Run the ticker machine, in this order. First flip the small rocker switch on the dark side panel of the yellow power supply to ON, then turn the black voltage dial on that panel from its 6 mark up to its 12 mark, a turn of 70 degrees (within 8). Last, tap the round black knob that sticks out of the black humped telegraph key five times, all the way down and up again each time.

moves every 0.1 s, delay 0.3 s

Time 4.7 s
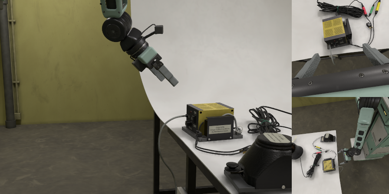C510 R516538510567572518526500404110e470424454

R504528501500500500460
R508540502500500500460
R510543503500500500460
R512541504501499500460
R513536504501499500460
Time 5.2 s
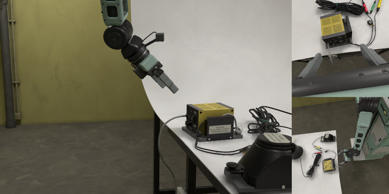C510 R517546511567572518526500404083e470429456

R513527503500500500460
R511519503500500500470
R506510502
hold
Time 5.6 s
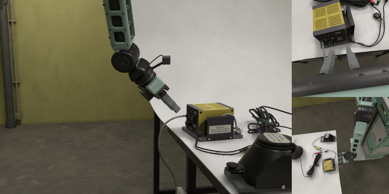C510 R523562512567572519527500404030e472445458

hold
hold
hold
hold
hold
